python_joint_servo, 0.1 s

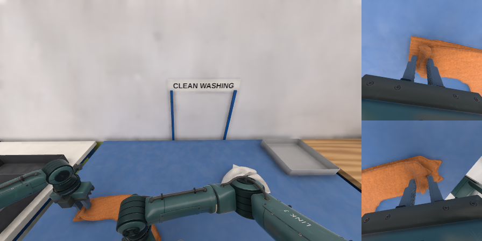R joints 56 -5 -92 100 57 -96 154, 253 111 835, 0 0 -100, -77 -64 0, 27. L joints 28 73 -48 108 71 -78 35, 368 391 831, -2 -1 -100, 9 -100 0, 23. Torso joints 420. Base. Head 0 30. Camera 120 0 1373, 87 0 -50, 0 -100 0
right.servo_j([0.981, -0.080, -1.612, 1.737, 0.992, -1.674, 2.680])
right.gripper.move(0.027)
left.servo_j([0.490, 1.283, -0.833, 1.876, 1.237, -1.360, 0.613])
left.gripper.move(0.023)
torso.move(0.420)
base.move(0.000, 0.000, 0.000)
head.move(0.000, 0.525)

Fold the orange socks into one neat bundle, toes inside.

right.servo_j([0.976, -0.068, -1.616, 1.763, 0.988, -1.680, 2.693])
right.gripper.move(0.043)
left.servo_j([0.485, 1.294, -0.830, 1.865, 1.246, -1.350, 0.594])
left.gripper.move(0.042)
head.move(-0.001, 0.528)
